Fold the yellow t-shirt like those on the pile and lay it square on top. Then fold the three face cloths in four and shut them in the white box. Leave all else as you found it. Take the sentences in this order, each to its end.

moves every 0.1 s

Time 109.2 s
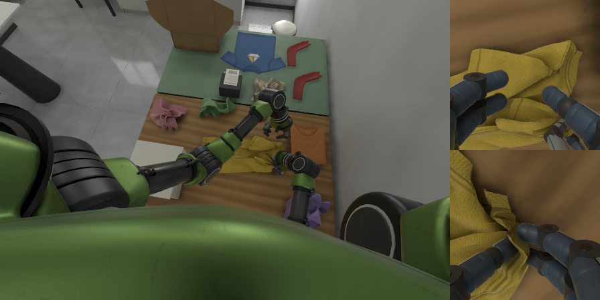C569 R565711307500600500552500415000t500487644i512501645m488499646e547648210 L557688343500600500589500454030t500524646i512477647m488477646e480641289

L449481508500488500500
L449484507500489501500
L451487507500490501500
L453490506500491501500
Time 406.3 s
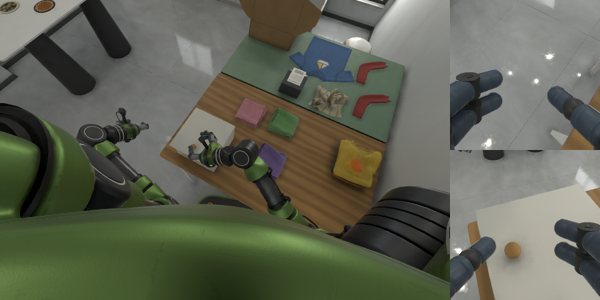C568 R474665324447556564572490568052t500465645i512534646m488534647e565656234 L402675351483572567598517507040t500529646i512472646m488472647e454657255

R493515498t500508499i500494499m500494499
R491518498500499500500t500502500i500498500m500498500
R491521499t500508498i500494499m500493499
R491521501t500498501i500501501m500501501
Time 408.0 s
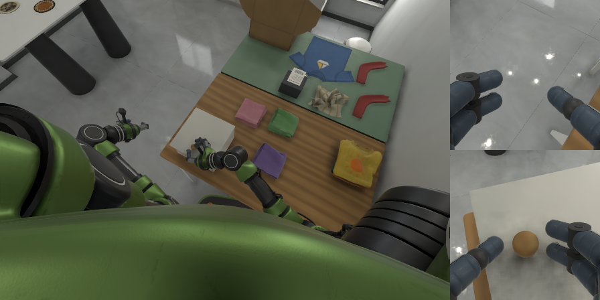C568 R468682326447556564572490569036t500473645i512526647m488526647e564657236 L402675351483572567598517507040t500529646i512472646m488472647e454657255

Rt500505500i500495500m500495500
R500500499t500505500i500495500m500495500
Rt500505500i500495500m500495500
Rt500505500i500495500m500495500
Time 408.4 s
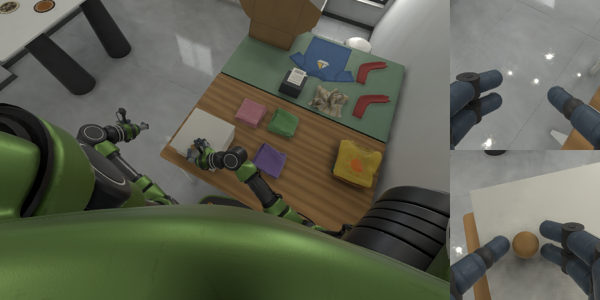C568 R468683326447556564572490569025t500478645i512521647m488520647e564657236 L402675351483572567598517507040t500529646i512472646m488472647e454657255

Rt500505500i500495500m500494500
Rt500505500i500495500m500494500
Rt500501500i500495500m500494500
Rt500499500i500495500m500500499
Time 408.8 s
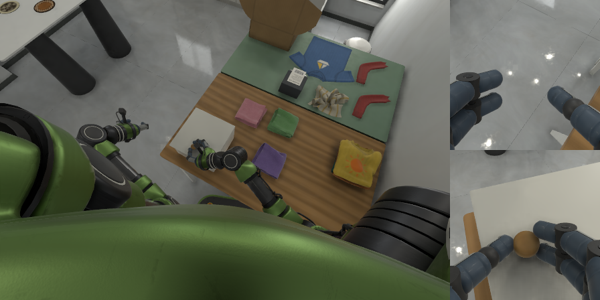C568 R468683326447556564572490569017t500482646i512515647m488516647e564657236 L402675351483572567598517507040t500529646i512472646m488472647e454657255

Ri500494500
Ri500494500
Rt500505499i500498499m500494499
Rt500510496i500496497m500490497
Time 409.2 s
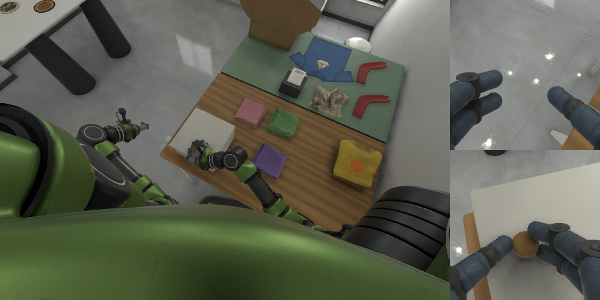C568 R468682326447556564572490569015t500481646i512511647m488516647e564657236 L402675351483572567598517507040t500529646i512472646m488472647e454657255

Rt500513495i500493496m500488497
hold
R501498500
R501495500498500501500i500497499m500489496
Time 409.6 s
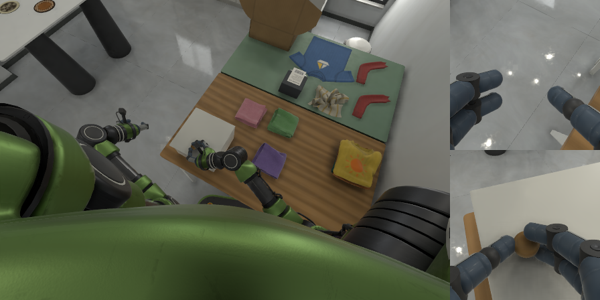C568 R468682326447556563572490569011t500483645i512508645m488515647e564657236 L402675351483572567598517507040t500529646i512472646m488472647e454657255

R502491501496500502500
R502486502494500504500m500488495
R503482504491500505500
R504478505489500506500t500512495i500496499m500487495
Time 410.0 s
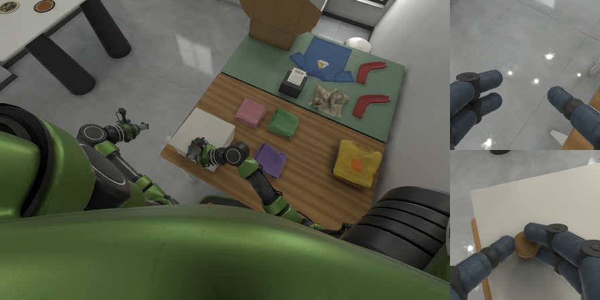C568 R468678327444559559572500569011t500483645i512508645m488515647e563657237 L402675351483572567598517507040t500529646i512472646m488472647e454657255

R505475507487500507500t500514494m500486494
R505475508487500507500t500515494i500495498m500485494
R506475509486500507500
R506476510486500507500
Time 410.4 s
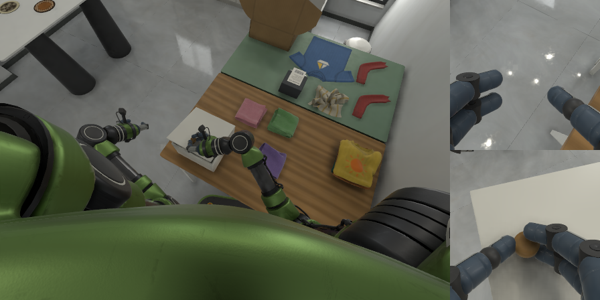C568 R470669330439562548571517568010t500484644i512507645m488515647e560657241 L402675351483572567598517507040t500529646i512472646m488472647e454657255

R507476511487500507500
R507478511487500507500
R507481511489500506500
R506485509491500505500
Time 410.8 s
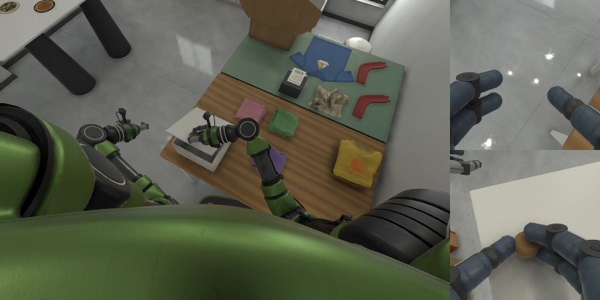C568 R472662333433564539569533564010t500484644i512507645m488515647e556657247 L402675351483572567598517507040t500529646i512472646m488472647e454657255

R504489506494500504500t500514495i500496499m500484493
R503493504496500503500
hold
R501499500499500500500
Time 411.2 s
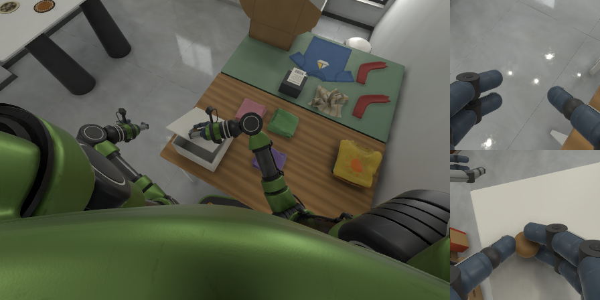C568 R473659335431563536568539562010t500484645i512508645m488515647e555657250 L402675351483572567598517507040t500529646i512472646m488472647e454657255

hold
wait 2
R501498501499500501500
R502496502498500501500i500497499m500483492
R503492505495500503500
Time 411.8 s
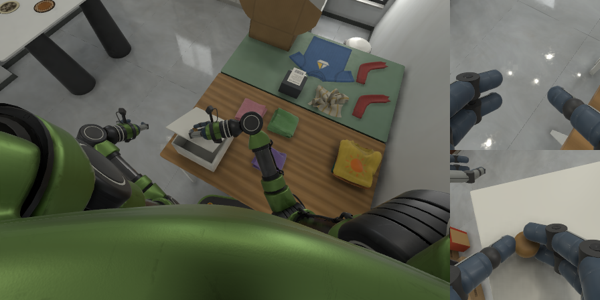C568 R473659335431563535568540562010t500484645i512507645m488515647e555657251 L402675351483572567598517507040t500529646i512472646m488472647e454657255

R505489508493500504500
R507485513490500506500
R509483516488500506500
R510482518486500507500
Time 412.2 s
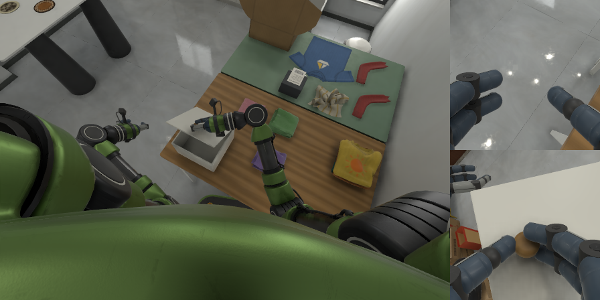C568 R475654339427563528565550557010t500484645i512507645m488514647e554656256 L402675351483572567598517507040t500529646i512472646m488472647e454657255

R511482519485500508500i500498500
R512483521485500508500
R512484521485500508500
R512486522486500508500
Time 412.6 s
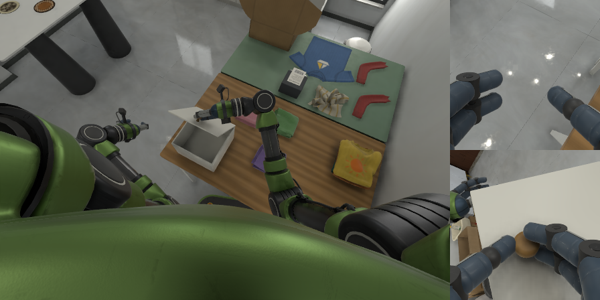C568 R479648346421559517559566546010t500484645i512507645m488514647e553655265 L402675351483572567598517507040t500529646i512472646m488472647e454657255

R512487522486500508500
R513489523486500507500
R513490523485500507500
R513492523485500507500i500499500m500482491
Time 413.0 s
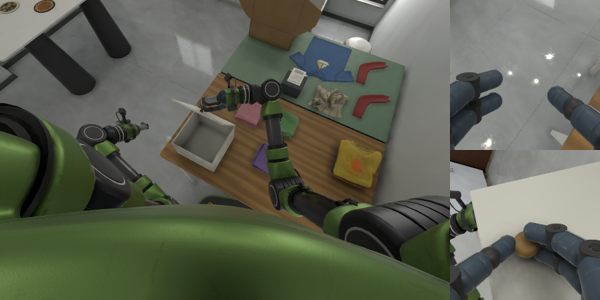C568 R483644353416554507552578534010t500484645i512507645m488514647e553652274 L402675351483572567598517507040t500529646i512472646m488472647e454657255

R513493524485500508500
R513494524486500508500
R513496524486500508500
R513497524485500508500
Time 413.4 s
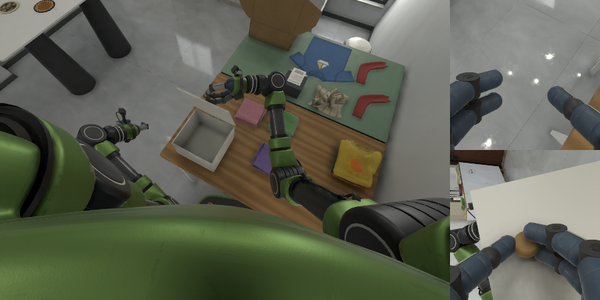C568 R487641362411545498544588519010t500484645i512507645m488514646e554649282 L402675351483572567598517507040t500529646i512472646m488472647e454657255

R513499525485500507500
R513500525485500507500
R513502524486500507500t500514494i500500501
R511503520488500507500
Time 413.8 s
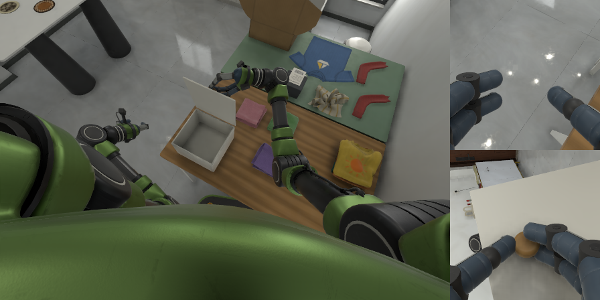C568 R492641371407535490535594502010t500484645i512507645m488514646e555645290 L402675351483572567598517507040t500529646i512472646m488472647e454657255

R509503516490500505500
R506503511493500503500
R503502507495500502500
hold
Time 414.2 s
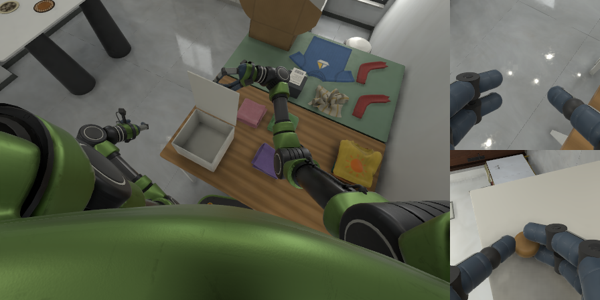C568 R495642375405529487530595493010t500484645i512507645m488514646e556642295 L402675351483572567598517507040t500529646i512472646m488472647e454657255

hold
hold
R500500501499500500500
R501500503498500501500
R503501507495500503500
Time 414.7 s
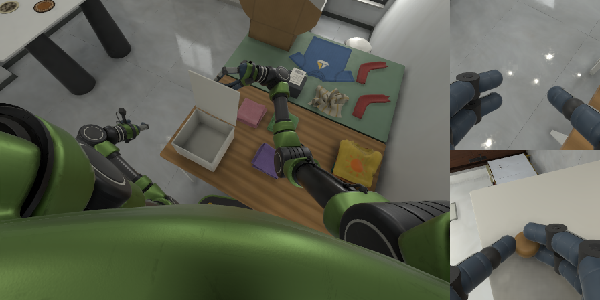C568 R496642377405528487529595491010t500484645i512507645m488515646e556641296 L402675351483572567598517507040t500529646i512472646m488472647e454657255

R505502511493499504500
R507503514491499505500
R508504514491500504500
R507504510493500504500
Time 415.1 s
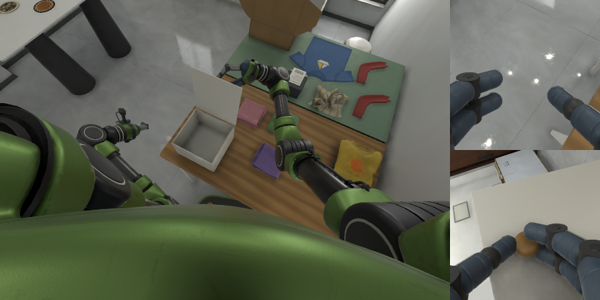C568 R498643381404521484524595481010t500485644i512508645m488515646e557638301 L402675351483572567598517507040t500529646i512472646m488472647e454657255

R505502506495500502500
R503501502
hold
hold
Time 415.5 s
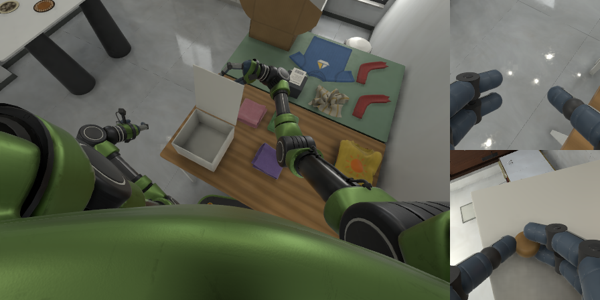C569 R499638378403519484522595477010t500485644i512508645m488515646e557630298 L402670347483572567598517507040t500529646i512472646m488472647e453651250

hold
Rt500507498m500490496
Rt500501500m500499500
Rt500498500i500502500m500502500
Rt500497500i500503500m500503500
Rt500497499i500505500m500503499
R500499499t500492500i500515501m500507500
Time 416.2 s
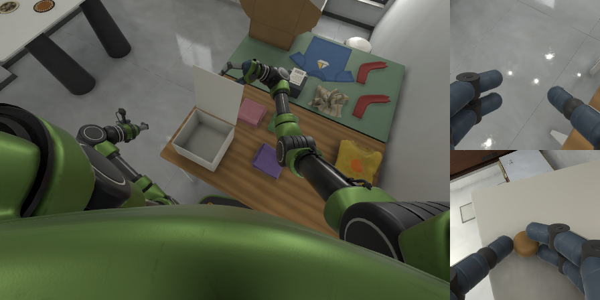C568 R499644383403519483522595477017t500481644i512511645m488518647e557636303 L402675351483572567598517507040t500529646i512472646m488472647e454657255

Rt500483501i500525501m500515500
Rt500483501i500523501m500516500
Rt500489501
hold
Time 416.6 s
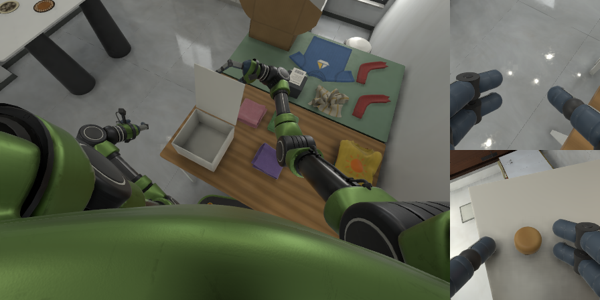C568 R499644383403519483522595477052t500464646i512534646m488534647e557636303 L402675351483572567598517507040t500529646i512472646m488472647e454657255

hold
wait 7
R502499499
R504499499
R505498500
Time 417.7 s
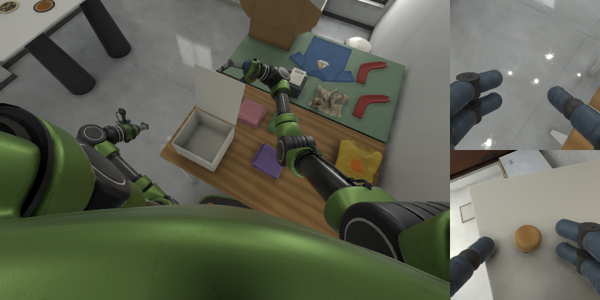C568 R500644383403519483522595477054t500464646i512535646m488535647e558636303 L402675351483572567598517507040t500529646i512472646m488472647e454657255

R507498500
R508497500
R509498500
R511497500
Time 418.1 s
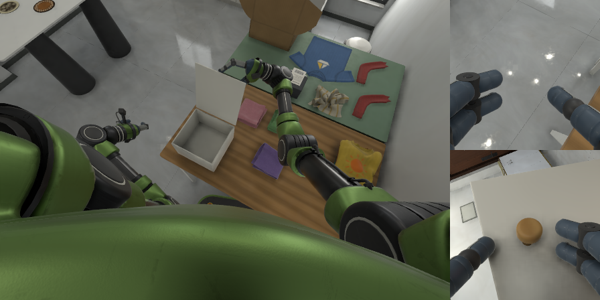C568 R502643384403519483522595477054t500464646i512535646m488535647e559636303 L402675351483572567598517507040t500529646i512472646m488472647e454657255

R512497500
R514497501
R515497501
R516496501
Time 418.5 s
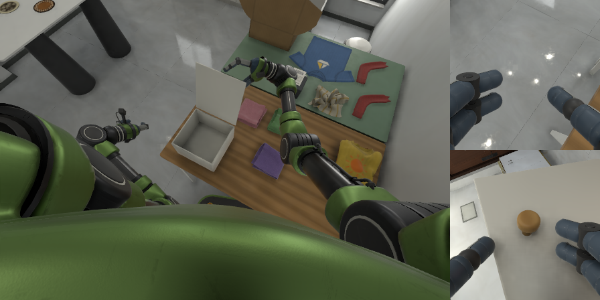C568 R507642384403519483522595477054t500464646i512535646m488535647e560635304 L402675351483572567598517507040t500529646i512472646m488472647e454657255

R516496501
R516496502
R516496502
R515496502
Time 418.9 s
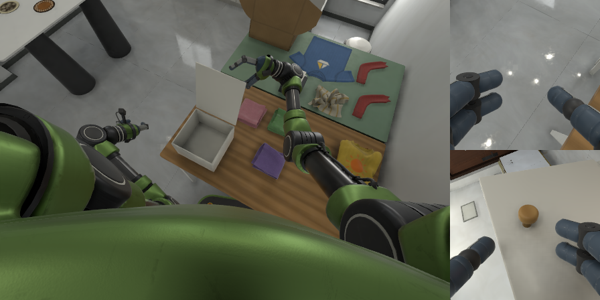C568 R512641385403519483522595477054t500464646i512535646m488535647e563634305 L402675351483572567598517507040t500529646i512472646m488472647e454657255

R513497501
R508498500
hold
hold
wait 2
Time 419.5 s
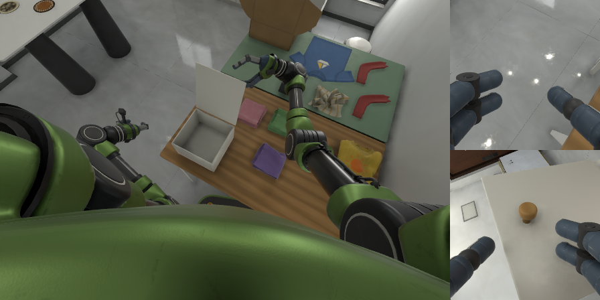C568 R515641386403519483522595477054t500464646i512535646m488535647e564633306 L402675351483572567598517507040t500529646i512472646m488472647e454657255

L500500499
R500504498e500504501 L500504499e499505500
R500512498e500513501 L500513499e499514500
R500522498e500521501 L501522499e500522500
R501527499e500524502 L501527499e500526500
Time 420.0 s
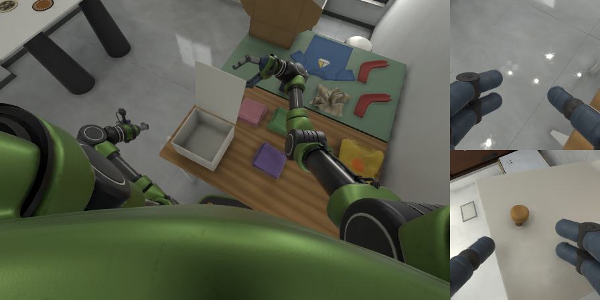C569 R509639379403519483522595477054t500464646i512535646m488535647e558631299 L396674343482572567598517508040t500529646i512472646m488472647e449655247

R501527499e500524502 L501526499e500526500
R501521499e500523501 L500521499e499525501
R500512499e500516501 L500512499e499517501
hold
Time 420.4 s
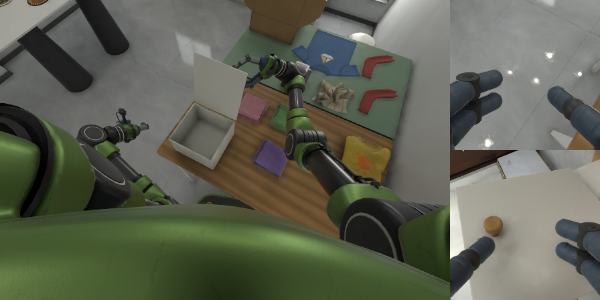C570 R514638378403519483522595477054t500464646i512535646m488535647e564631298 L402673342482572567598517508040t500529646i512472646m488472647e454655246

R500500498 L500500499
hold
hold
hold
R501500499t500503500i500498500m500498500
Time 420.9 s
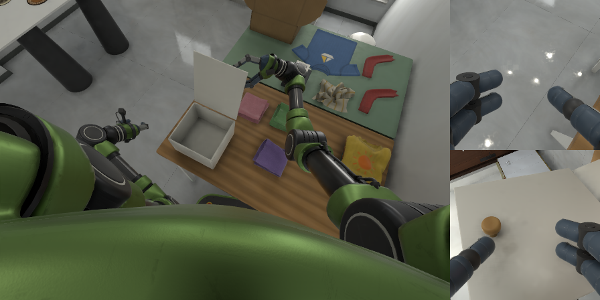C570 R514638378403519483522595477054t500464646i512535646m488535647e564630298 L402672342482572567598517508040t500529646i512472646m488472647e454654246

R501501499500500498500t500505500i500495500m500495500
R501502500501500496500t500505500
R502503500501500493500t500506500i500495500m500495500
R502505501502501490500i500495500m500495500
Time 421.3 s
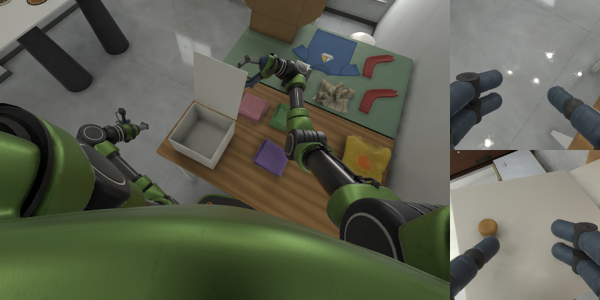C570 R515639378404523483526594478045t500469646i512531646m488531647e564630298 L402672342482572567598517508040t500529646i512472646m488472647e454654246

R503508502502501487500t500504499i500498500m500497500
R504509503502501486500t500513496i500491498m500490498
R505510503501501485500t500504499i500498500m500498500
R506510504501502485500t500498500
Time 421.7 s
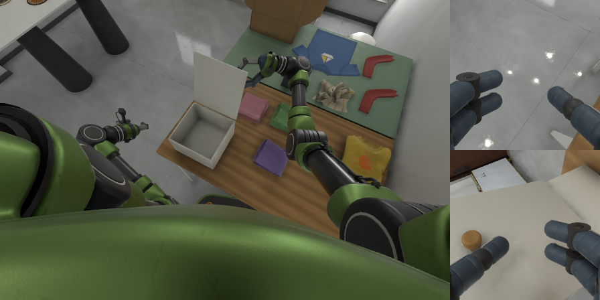C570 R516642379409538484541589479029t500479644i512524646m488524646e565630298 L402672342482572567598517508040t500529646i512472646m488472647e454654246

R507511504501503485500t500494502
R507512505500503486500
R508513505500503486500
R509514505499504486500
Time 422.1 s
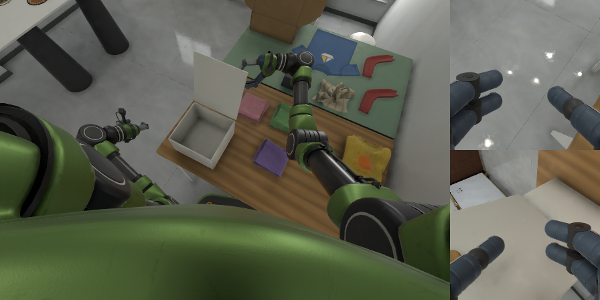C570 R518647381417554487555580478036t500473645i512526646m488526647e565630298 L402672342482572567598517508040t500529646i512472646m488472647e454654246

R510515505499504485500
R511516505499504485500
R511517505499504486500
R512518505498505486500
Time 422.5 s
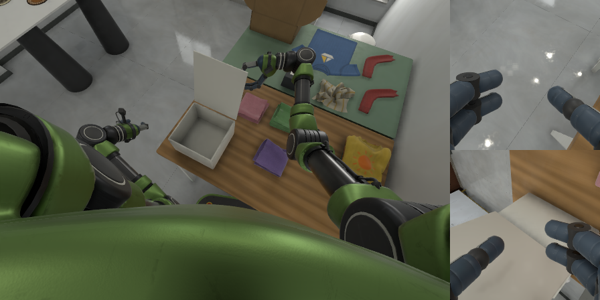C570 R522653384427568490567569474037t500472646i512526646m488526647e565630298 L402672342482572567598517508040t500529646i512472646m488472647e454654246

R513519505497505486500
R514520504497505485500
R514521504497505486500
R512521503497505486500
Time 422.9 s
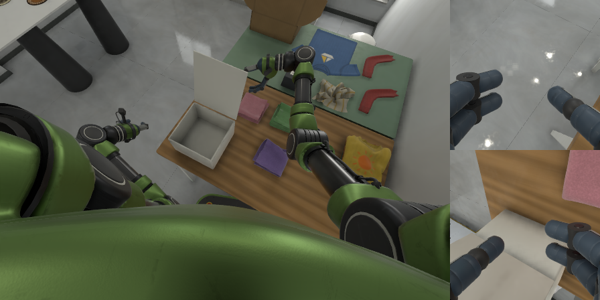C570 R527661386439579492576556467037t500472646i512526646m488526647e565630298 L402672342482572567598517508040t500529646i512472646m488472647e454654246

R510520503497505486500
R508519503497505485500
R507518503497504485500
R505518502498504485500
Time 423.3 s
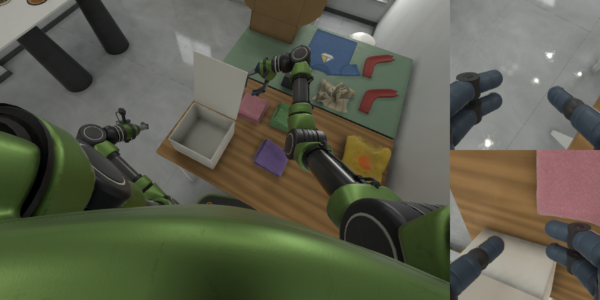C570 R531669387453588491583540460037t500472646i512526646m488526647e563630299 L402672342482572567598517508040t500529646i512472646m488472647e454654246

R503517502498503486500
R501516502499503486500
R500515502499503486500
R498515502499502485500
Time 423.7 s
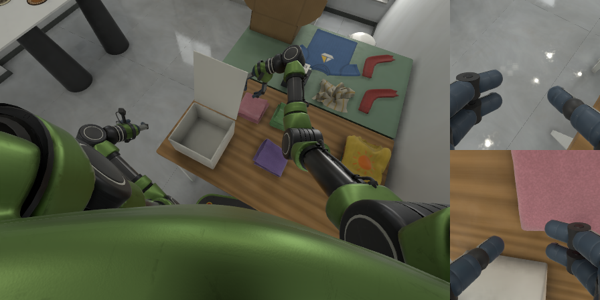C570 R532675388468594491587525456037t500472646i512526646m488526647e561629299 L402672342482572567598517508040t500529646i512472646m488472647e454654246

R497515502499502485500
R496514502500502485500
R495515501500502485500
R494514500501501485500
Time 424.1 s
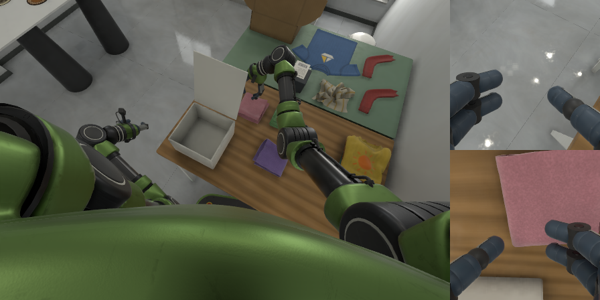C570 R531681389486599490588508454037t500472646i512526646m488526647e556629300 L402672342482572567598517508040t500529646i512472646m488472647e454654246

R493514500501500485500
R492513500501500485500
R492513499501500486500
R493511499501500487500
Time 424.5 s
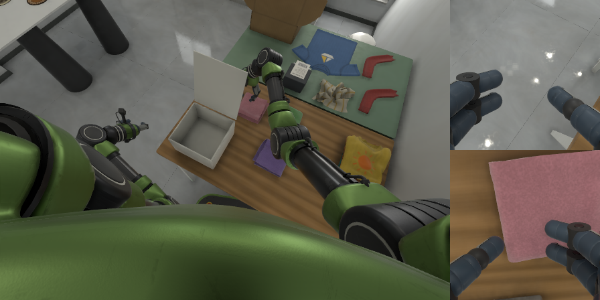C570 R529686389504600491588492454037t500472646i512526646m488526647e551628300 L402672342482572567598517508040t500529646i512472646m488472647e454654246

R494509498501500489500
R496505499501500492500
R497504498501500495500
hold
